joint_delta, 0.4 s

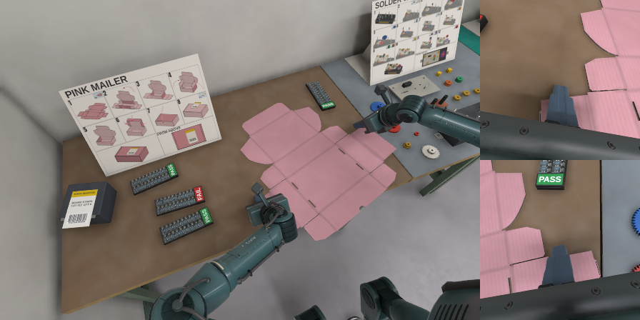R joints 64 39 -70 75 58 -57 23, 652 -232 837, 52 14 -84, 24 -97 -1, 0. L joints 80 47 -112 111 22 -59 93, 531 200 816, 70 1 -71, 1 -100 0, 0. Torso joints 361. Base. Camera 228 334 1572, 51 -15 -85, -35 -94 -5

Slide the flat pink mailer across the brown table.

R500466479420522542452500 L501498500498505500498500 T499 B500500500
